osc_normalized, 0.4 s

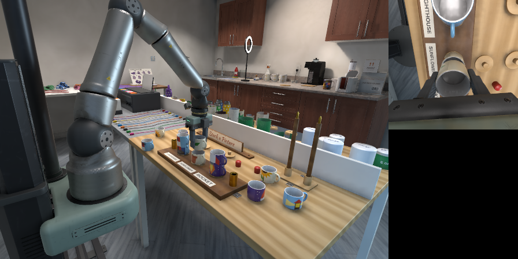R 460 62 116, 0 0 -100, 100 9 0, 57. Base. Camera -58 -618 455, 56 77 -31, 81 -58 1

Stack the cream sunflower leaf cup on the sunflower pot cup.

[0.000, 0.004, -0.048, 0.000, 0.000, 0.000, 0.14, 0.000, 0.000, 0.000]
